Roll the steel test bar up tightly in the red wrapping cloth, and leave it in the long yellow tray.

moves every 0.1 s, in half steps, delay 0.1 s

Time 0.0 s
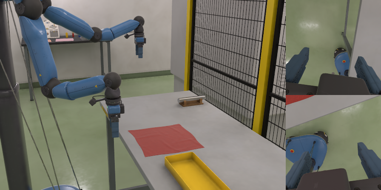C519 R467653562500600500517500402094e395611592 L494613779500600500518500402094e425571742

hold
B501499500
B504496499
B509491498
L503500497 B513487497
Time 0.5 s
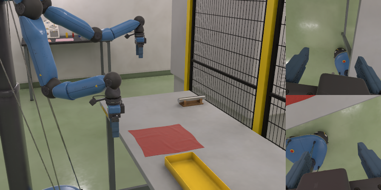C519 R468652561500600500517500401094e397611590 L496613778500600500517500402094e428571740

B517483497
B520480496
B523477495
B526474495
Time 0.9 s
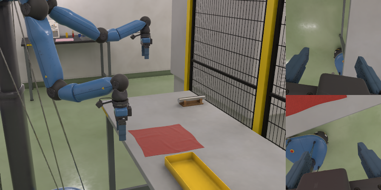C519 R478653552500600500516500401094e406611582 L509614768500600500516500401094e439571732

B529471495
B530470494
B531469493
B533468493
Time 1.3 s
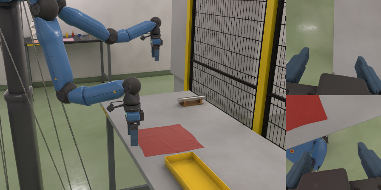C519 R492653539500600500514500401094e420611571 L526613755500600500514500401094e456571720

B533467493
B532467493
B531468494
B531470494
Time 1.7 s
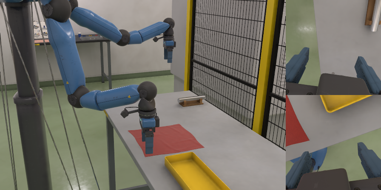C519 R506653524500600500512500401094e435611557 L545614739500600500512500401094e474571705

B529472494
B526474495
B522477495
B519481496
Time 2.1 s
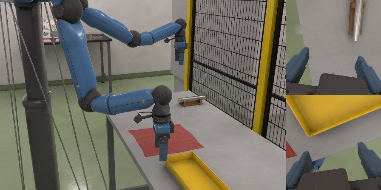C519 R518653511500600500510500401094e447611546 L560614726500600500510500401094e489571694

B516484497
B512488498
B508492498
hold
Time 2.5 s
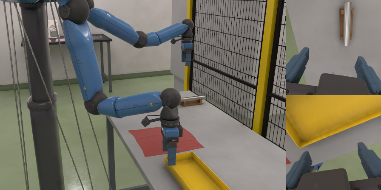C519 R523653506500600500510500400094e453611541 L567613720500600500510500400094e495571688

hold
hold
hold
hold
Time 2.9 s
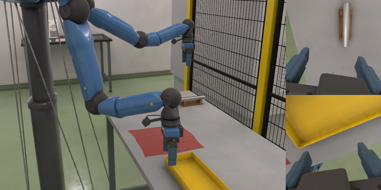C519 R523653506500600500510500400094e453611541 L567613720500600500510500400094e496571688

hold
hold
R500506500e500506500 L500506500e500506500
R498520501e500522500 L498520501e500522500
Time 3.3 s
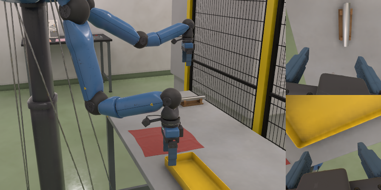C519 R523654506500600500510500400094e453611541 L567614720500600500510500400094e496571688

R498534501e500536500 L498534501e500536500
R500536500e500540500 L500538500e500540500
R502528499e500532500 L500528500e500530500
R500514500e500516500 L500514500e500514500
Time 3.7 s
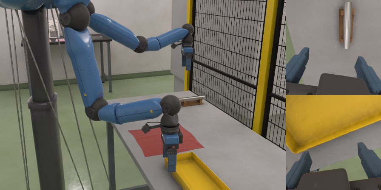C519 R523661506500600500510500400094e453619541 L567622720500600500510500400094e495579688

L500502500
hold
hold
R500500500
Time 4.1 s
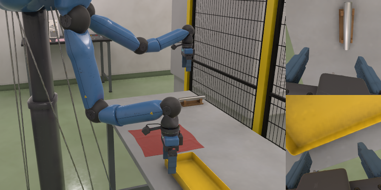C519 R523661506500600500510500400094e453619541 L567622720500600500510500400094e496579688

R499500503 L499504498501500497500
R486494523501492497500 L497536482504492483500
R471488546502484495500 L491570461506484467500
R461484559502480495500 L485584452508482460500
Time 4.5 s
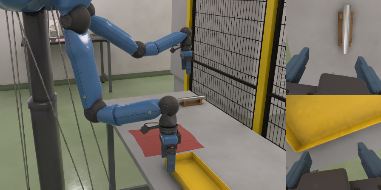C519 R520660511502600501515501401094e448620544 L567630716512599503516501401094e488591683

R458482562502478495500 L483584453509482458500
R460484561501480493500 L483584453508482456500
R464484560501480493500 L486578454509482458500
R464484560502480495500 L492550471507490474500
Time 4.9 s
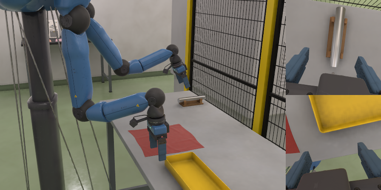C519 R510656526507600502533500406094e436621550 L563650704544589514531500405094e465611671

R464486560502480495500 L498518490
R464486560502480495500 L502502499499500498500
R465486557502480495500
R476490538503486497500 L498500501
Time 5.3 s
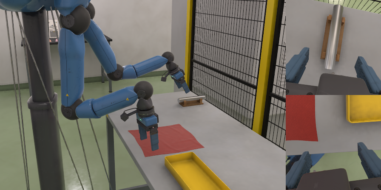C519 R502653539511599505547499412094e423620553 L563650704546588515531500405094e462613670

hold
hold
hold
hold
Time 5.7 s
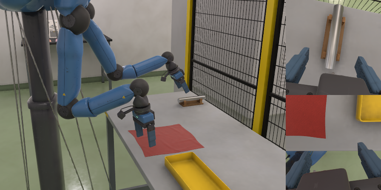C519 R502653539511599506548500412094e422620553 L563650704546588515531500405094e462613670

hold
L525518509500500500464
L549536519
L556542521
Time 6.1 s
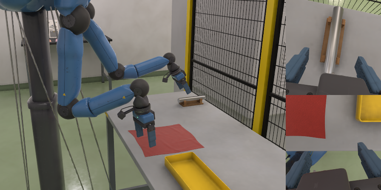C519 R502653539511599506548500412094e422620553 L570655707546588515531500405093e466610671

L550542516
L538542513
L525540509
L516538507
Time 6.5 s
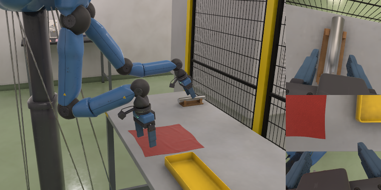C519 R502653539511599506548500412094e422620553 L577664709545588515531500405058e475605674

L510536504
L505522502500498500500
hold
hold
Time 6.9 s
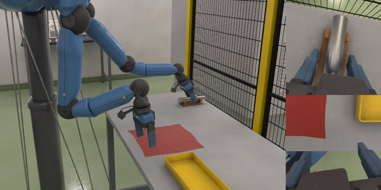C519 R502653539511599506548500412094e422620553 L579669710545588515532500405058e478603675

hold
L500498500500500500460
L500500500500500500460
L500500500500500500460
hold
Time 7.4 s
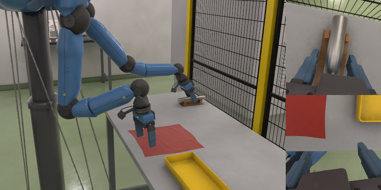C519 R502653539511599506548500412094e422620553 L579669710545588515532500405037e478602675

L500498500500500500460
L500498500500500500470
hold
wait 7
L497474499
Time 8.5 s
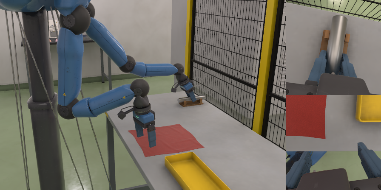C519 R502653539511599506548500412094e422620553 L579669710545588515532500405029e478602675

L494452491
L485444469501504497500
L467450440501510497500
L456468418502522499500
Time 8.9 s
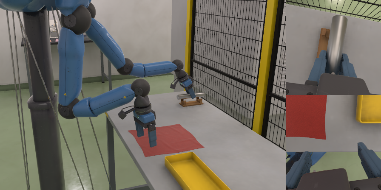C519 R503653540510599506548500412094e422620553 L575661703545588513528500404029e471608671

L452484409502532499500
L451494406499534498500
L452496407499536498500
L452496407500536500500
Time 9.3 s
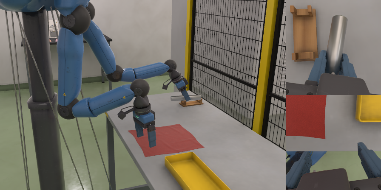C519 R502653539511599506548500412094e422620553 L564660683548588502503500400029e458615664

L451496406500536500500
L451494406499536498500
L447494407499536498500
L447494407500536500500
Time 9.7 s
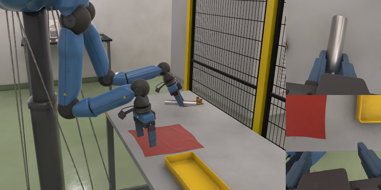C519 R502653539510599506548500412094e422620553 L553661663546588489476500403029e447619660

L449496406500536500500
L449496406499536498500
L447496407499536498500
L447494407500536500500
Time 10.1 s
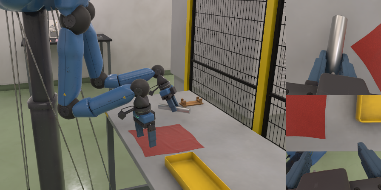C519 R502653539511599506548500412094e422620553 L541662640541588476448501415029e438620657

L447494407498536501500
L447494407497536499500
L447496407499536498500
L446496410500536500500
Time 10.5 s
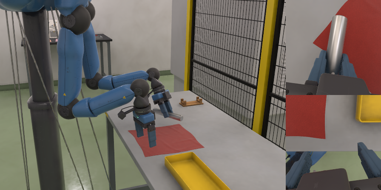C519 R502653539511599506548500412094e422620553 L529662619533588466427500432029e433621656

L446494410500536500500
L446494410499536498500
L446496410497536499500
L447496411498536501500
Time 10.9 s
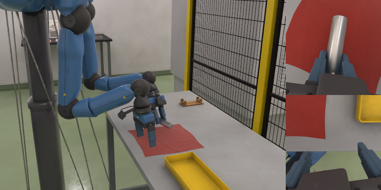C519 R502653539511599506548500412094e422620553 L518663599522588458411500454029e431621655

L448498415500534500500
L456506429500528500500
L468516448498518501500
L480528467497510499500
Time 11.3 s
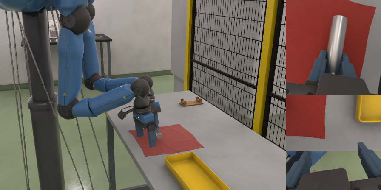C519 R502653539511599506548500412094e422620553 L510666586514588455405500470029e433621653

L489536483
L496530495500500500500
L498518501
L500504500
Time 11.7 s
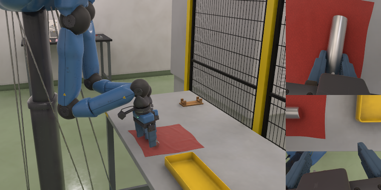C519 R502653539511599506548500412094e422620553 L509674584514588454404500471029e433621653

hold
hold
R498500501500500500460 L498502501500500500518
R498500501500500500460 L500500500
R500498500500500500460
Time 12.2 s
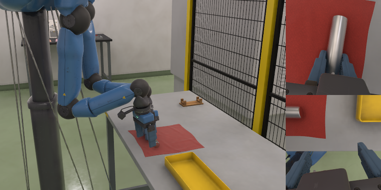C519 R502653539511599506548500412094e422620553 L509673584514588454404500471036e433621653

L498500501
R500500500500500500467 L498498501
R500500500 L500492500
L498470501
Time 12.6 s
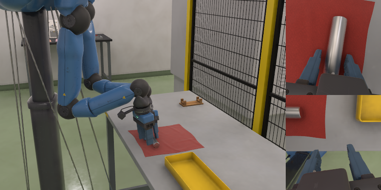C519 R502653539511599506548500412047e422620553 L509672584514588454404500471047e433621653

L495450504501496502500
L486456514503476507500
L476472525508454514500
L466488533512442519500
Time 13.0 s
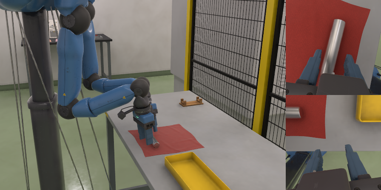C519 R502653539511599506548500412047e422620553 L506664587517590460411496454047e430621654

R499500503500502500500 L461498537511436521500
R498510512499506503500 L460502540511432521500
R495522519496510506500 L459502538512430523500
R495526524497514508500 L459502538512432523500
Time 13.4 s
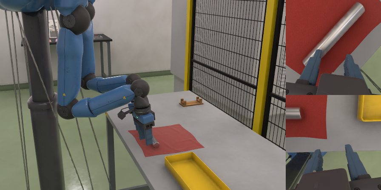C519 R502655542509600504544500410047e421620552 L497664595518596477447490416047e425621658

R495526524499514507500 L457500539513432523500
R496524523499514507500 L456502540513432523500
R495524524497514508500 L457502539513430521500
R495524526497512508500 L455500538511432521500
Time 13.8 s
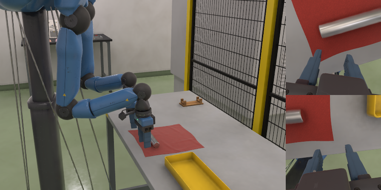C519 R500662548502600501532500405047e421620550 L486664605508600495505495400047e423621659

R496524523499512507500 L458498534511436521500
R497514514 L474500521508460514500
R498504505500502500500
hold
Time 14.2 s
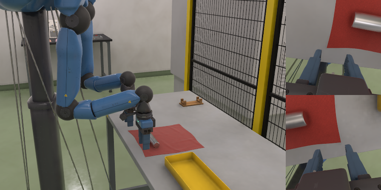C519 R500665550500600500528500404047e421620550 L481664609500600500529500404047e422621660

R499498498
hold
hold
R500520500500500500477 L497520499500500500477
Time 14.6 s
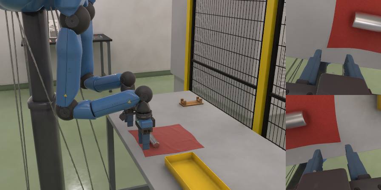C519 R500665550500600500528500404047e421620550 L481665608500600500528500404047e422621660

R497540497 L497538499
R494546496 L496544500
R495542498 L496542500
R497532499 L497534499
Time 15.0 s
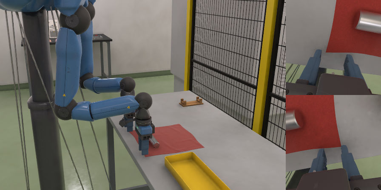C519 R499674549500600500528500404024e419620550 L481673608500600501529501404035e421621661

R499520498 L500522500
R500510500
hold
L500508500
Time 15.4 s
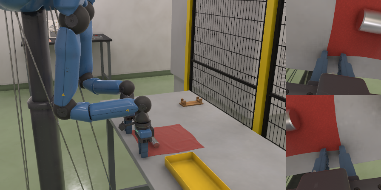C519 R499675549501600500528500404024e419620550 L481675608501600500529500404024e421621661

hold
hold
R499508498
R499506498 L500504500
hold
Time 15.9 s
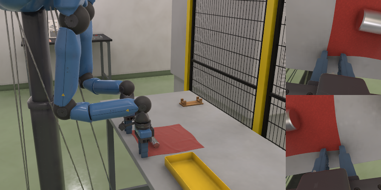C519 R499675549501600500528500404024e419620550 L481675608501600500529500404024e421621661

hold
hold
R498504501499500503490 L500504500501500502490
R498504501499500503490 L500504500501500502490
R499506503500500500490 L501504497501500502490
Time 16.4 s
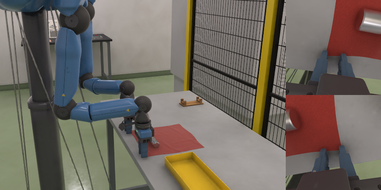C519 R499675549500600500528500404024e419620550 L481675608500600500529500404024e421621661

R499506503500500500500
R497504503 L501504497500500500493
R499504503499500503493 L499504498500500500493
R499504503499500503493 L500504500
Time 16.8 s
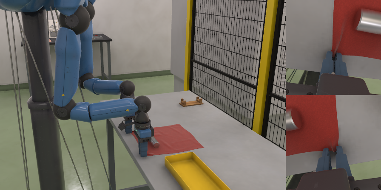C519 R499675550500600500528500404005e419620550 L481675607501600500528500404005e421621661

L500504500501500502495
R498506501500500500495 L500506500
L500506500
hold
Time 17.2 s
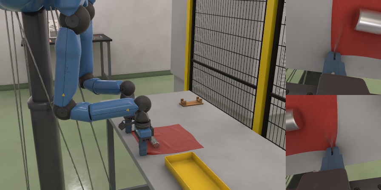C519 R498675551501600500528500404002e418620549 L481675607500600500528500404002e422621660

hold
R503484501 L503482503
R510462504 L511458506
R527448508 L532444509
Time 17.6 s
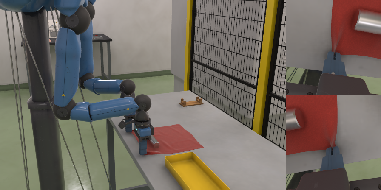C519 R500670551500600500528500404002e420620549 L483669608500600500528500404002e422621660

R541450511 L547446515
R554466515 L560464519
R556486516 L564488519
R546504514 L550512516
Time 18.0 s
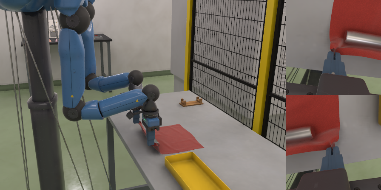C519 R511664555500600500528500404002e432621549 L496663612499600500528500404002e430621654

R534516510 L532524511
R530518510 L525522507
R532516509 L525518507
R536522509 L530522510
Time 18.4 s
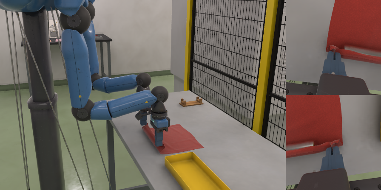C519 R518668556500600500528500404002e439621550 L501668613500600500528500404002e433621653

R537526511 L532526511
R527524508 L523524508
R512520504 L508518503
R499516498 L496516500
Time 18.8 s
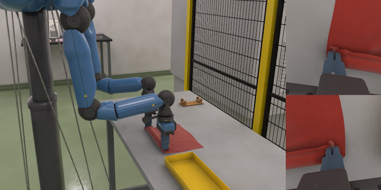C519 R524673558500600500528500404002e444621551 L506673615500600500529500404002e436621652

R490512496 L488514498
R490508496 L488510498
hold
hold
